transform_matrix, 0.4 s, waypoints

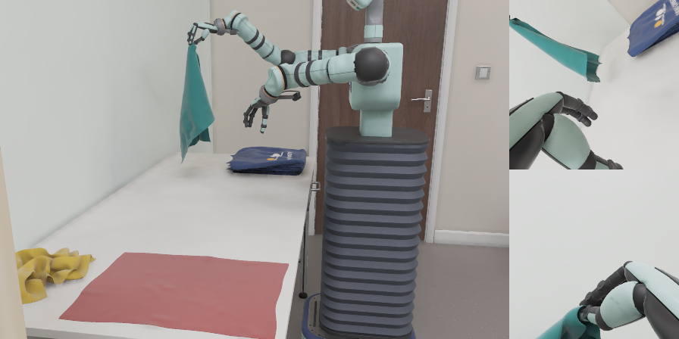R 682 17 1373, 56 26 -79, 71 33 62, 0, tips 12 31 105, 18 39 104, 3 39 106. L 385 319 1104, 18 1 -98, -70 71 -12, 62, tips 12 -2 104, 17 -77 105, 3 -76 106. Base. Camera 151 1828 1359, 15 -96 -25, -99 -16 0
right matrix: -0.417 0.714 0.562 0.682 0.909 0.326 0.259 0.017 0.002 0.619 -0.785 1.373; gripper: 0.000; thumb: 0.012 0.031 0.105; index: 0.018 0.039 0.104; middle: 0.003 0.039 0.106
left matrix: -0.696 -0.696 0.176 0.385 -0.707 0.708 0.006 0.319 -0.129 -0.121 -0.984 1.104; gripper: 0.062; thumb: 0.012 -0.002 0.104; index: 0.017 -0.077 0.105; middle: 0.003 -0.076 0.106
base: 0.000 0.000 0.000

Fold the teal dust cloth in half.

right matrix: -0.416 0.715 0.562 0.682 0.909 0.327 0.257 0.021 0.000 0.618 -0.786 1.373; thumb: 0.019 0.071 0.079; index: 0.013 0.013 0.086; middle: 0.006 0.024 0.095
left matrix: -0.696 -0.696 0.176 0.385 -0.707 0.708 0.003 0.323 -0.126 -0.122 -0.984 1.104; thumb: 0.013 -0.001 0.104; index: 0.017 -0.076 0.105
base: -0.005 0.107 -0.001
